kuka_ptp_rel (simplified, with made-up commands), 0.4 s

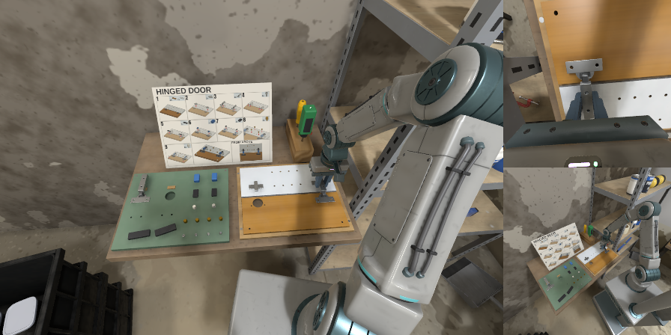R joints 20 34 23 117 -23 34 6, 505 -8 27, -1 0 -100, -23 97 0, 19. Torso joints 544. Base. Camera -1 162 687, 63 10 -77, 16 -99 0

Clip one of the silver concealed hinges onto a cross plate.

PTP_REL {A1 -0.54, A2 0.89, A3 -0.65, A4 0.00, A5 -0.50, A6 -0.92, A7 0.42}
GRIP(0.0)
